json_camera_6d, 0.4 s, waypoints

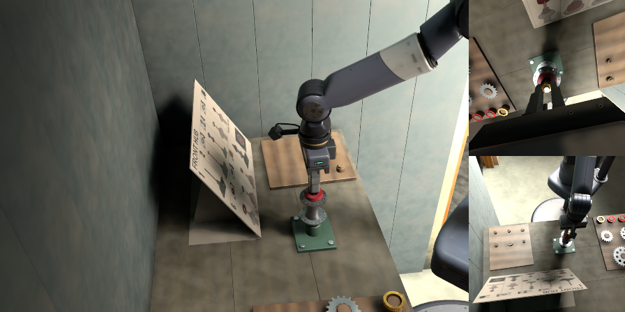R 183 63 1121, 9 78 61, -4 -61 79, 17. Camera 1727, -9 -78 -62
{"arm": {"position": [0.183, 0.063, 1.121], "rotation": [-0.995, 0.099, 0.027, -0.040, -0.613, 0.789], "gripper": 0.017}}

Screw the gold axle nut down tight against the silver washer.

{"arm": {"position": [0.183, 0.063, 1.121], "rotation": [-0.994, 0.111, 0.014, -0.057, -0.611, 0.789], "gripper": 0.032}}
